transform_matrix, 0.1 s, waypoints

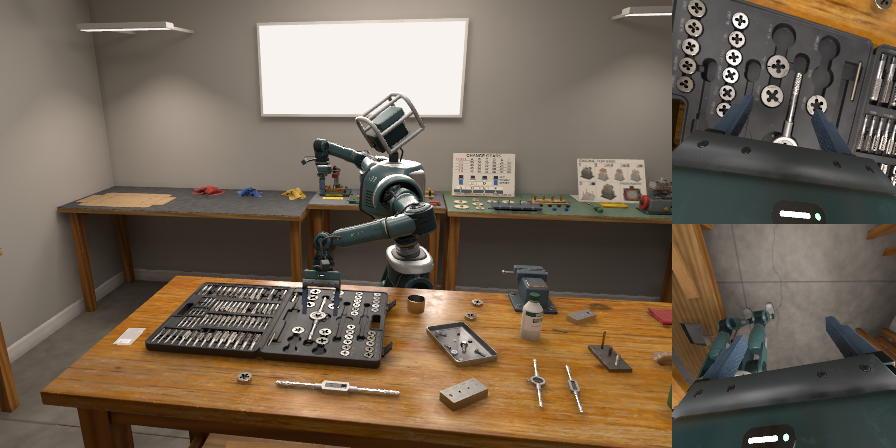R 301 -368 241, 0 1 -100, 0 -100 -1, 110. L 353 582 83, 10 45 -89, 98 -22 0, 83. Base. Camera 397 1893 756, -7 -95 -29, -100 7 -1
right matrix: 1.000 0.000 0.000 0.301 0.000 -1.000 0.008 -0.368 0.000 -0.008 -1.000 0.241; gripper: 0.110
left matrix: 0.192 0.976 0.101 0.353 0.868 -0.218 0.446 0.582 0.458 0.002 -0.889 0.083; gripper: 0.083
base: 0.000 0.000 0.000

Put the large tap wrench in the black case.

right matrix: 1.000 0.000 0.000 0.301 0.000 -1.000 0.000 -0.368 0.000 0.000 -1.000 0.240
left matrix: 0.187 0.976 0.111 0.353 0.848 -0.218 0.483 0.636 0.496 0.004 -0.868 0.083
